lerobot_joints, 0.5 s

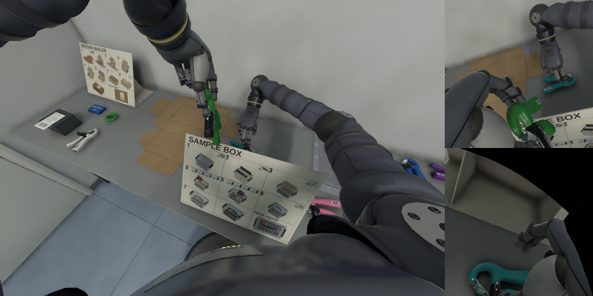R joints 67 35 -69 61 106 -109 -104, 509 -242 110, -16 -6 -99, -70 71 7, 64, tips 15 7 124, 23 86 126, 6 86 125, -10 40 66, -21 40 59. L joints 113 19 -74 110 95 -89 80, 388 -51 424, -22 -10 -97, -93 32 18, 51, tips 15 -12 124, 24 -77 125, 5 -79 126, -10 -43 56, -22 -42 51. Torso joints 679. Base. Camera 122 -18 621, 57 -14 -81, -24 -97 0
{"right_j1.pos": 66.8, "right_j2.pos": 34.9, "right_j3.pos": -68.7, "right_j4.pos": 61.1, "right_j5.pos": 106.4, "right_j6.pos": -108.5, "right_j7.pos": -103.5, "right_grip.pos": 67, "right_thumb_x.pos": 15.1, "right_thumb_y.pos": 6.9, "right_thumb_z.pos": 124.5, "right_index_x.pos": 23.3, "right_index_y.pos": 85.9, "right_index_z.pos": 125.8, "right_middle_x.pos": 6.4, "right_middle_y.pos": 86.3, "right_middle_z.pos": 125.5, "right_ring_x.pos": -9.8, "right_ring_y.pos": 40.1, "right_ring_z.pos": 65.9, "right_little_x.pos": -21.2, "right_little_y.pos": 39.5, "right_little_z.pos": 59.5, "left_j1.pos": 113.3, "left_j2.pos": 19.1, "left_j3.pos": -74.0, "left_j4.pos": 110.0, "left_j5.pos": 95.0, "left_j6.pos": -89.4, "left_j7.pos": 79.7, "left_grip.pos": 53, "left_thumb_x.pos": 14.6, "left_thumb_y.pos": -11.9, "left_thumb_z.pos": 124.3, "left_index_x.pos": 23.9, "left_index_y.pos": -76.6, "left_index_z.pos": 125.3, "left_middle_x.pos": 5.1, "left_middle_y.pos": -78.9, "left_middle_z.pos": 125.6, "left_ring_x.pos": -9.9, "left_ring_y.pos": -43.1, "left_ring_z.pos": 56.1, "left_little_x.pos": -21.9, "left_little_y.pos": -41.8, "left_little_z.pos": 51.2, "t1.pos": 678.6, "forward.pos": 0.0, "left.pos": 0.0, "turn_left.pos": 0.0}

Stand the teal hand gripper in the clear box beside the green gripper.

{"right_j1.pos": 68.9, "right_j2.pos": 26.7, "right_j3.pos": -74.5, "right_j4.pos": 55.9, "right_j5.pos": 101.6, "right_j6.pos": -107.5, "right_j7.pos": -111.8, "right_grip.pos": 67, "right_thumb_x.pos": 15.2, "right_thumb_y.pos": 7.0, "right_thumb_z.pos": 124.5, "right_index_x.pos": 23.3, "right_index_y.pos": 85.8, "right_index_z.pos": 125.8, "right_middle_x.pos": 6.4, "right_middle_y.pos": 85.8, "right_middle_z.pos": 125.5, "right_ring_x.pos": -9.8, "right_ring_y.pos": 40.1, "right_ring_z.pos": 65.5, "right_little_x.pos": -21.8, "right_little_y.pos": 39.6, "right_little_z.pos": 59.0, "left_j1.pos": 114.0, "left_j2.pos": 19.2, "left_j3.pos": -74.7, "left_j4.pos": 109.9, "left_j5.pos": 95.5, "left_j6.pos": -88.7, "left_j7.pos": 79.7, "left_grip.pos": 37, "left_thumb_x.pos": 17.1, "left_thumb_y.pos": -42.0, "left_thumb_z.pos": 118.2, "left_index_x.pos": 21.9, "left_index_y.pos": -63.4, "left_index_z.pos": 123.5, "left_middle_x.pos": 5.8, "left_middle_y.pos": -61.5, "left_middle_z.pos": 120.3, "left_ring_x.pos": -10.0, "left_ring_y.pos": -43.3, "left_ring_z.pos": 56.0, "left_little_x.pos": -21.5, "left_little_y.pos": -41.8, "left_little_z.pos": 51.2, "t1.pos": 678.4, "forward.pos": -0.3, "left.pos": 0.0, "turn_left.pos": 0.0}
